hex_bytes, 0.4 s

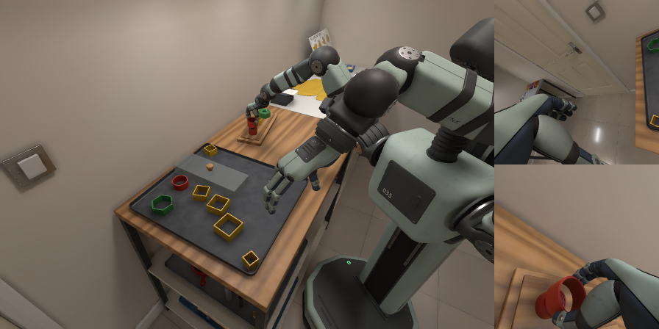R 25 596 1077, -1 100 0, -53 0 85, 46, tips 12 10 105, 20 69 106, 5 69 105, -8 36 47. L 80 324 319, 0 100 0, 94 0 35, 81, tips 13 10 103, 18 -89 104, 3 -89 105, -11 -90 102. Base. Camera 1547, 0 63 78, 100 0 0

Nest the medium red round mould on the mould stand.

7D581C8718048008139B5800800800800800800800800800800800800800800800800800800000800800800800800800800800800800800800800800800
